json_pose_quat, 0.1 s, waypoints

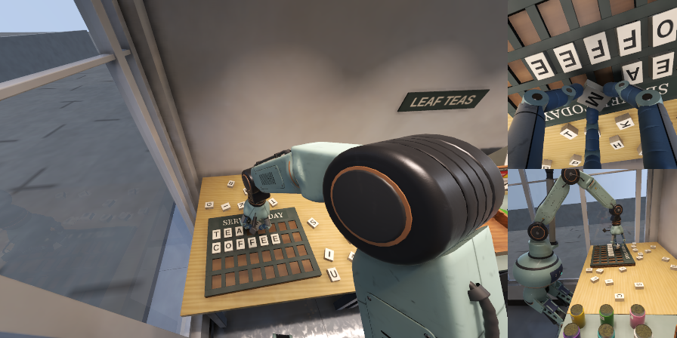R 411 252 76, 2 1 -100, 51 86 2, 31, tips 0 -22 146, 21 12 146, -20 12 146. Base. Camera 63 220 671, 74 9 -66, 12 -99 0
{"arm": {"position": [0.411, 0.252, 0.076], "rotation": [0.006, 0.266, 0.964, 0.008], "gripper": 0.031, "thumb": [0.000, -0.022, 0.146], "index": [0.021, 0.012, 0.146], "middle": [-0.020, 0.012, 0.146]}, "base": [0.000, 0.000, 0.000]}

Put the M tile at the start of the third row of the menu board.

{"arm": {"position": [0.385, 0.274, 0.076], "rotation": [0.004, 0.333, 0.943, 0.015], "gripper": 0.017, "thumb": [0.000, -0.016, 0.144], "index": [0.012, 0.008, 0.142], "middle": [-0.011, 0.007, 0.142]}}
